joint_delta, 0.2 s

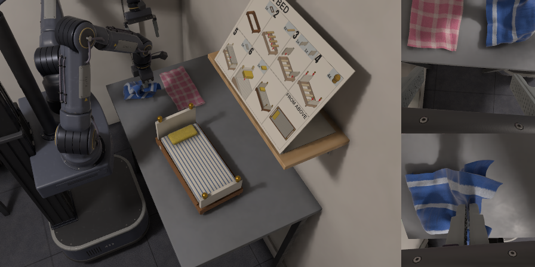R joints -65 46 -35 102 17 48 24, 375 62 884, 0 8 -100, 1 -100 -8, 3. L joints 67 47 80 93 -40 78 -72, 452 282 935, 0 -47 -88, -100 -1 0, 110. Torso joints 460. Base. Camera 138 -1022 2019, 25 54 -81, 91 -40 1

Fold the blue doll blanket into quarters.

R522499504537503459473497 B500500500
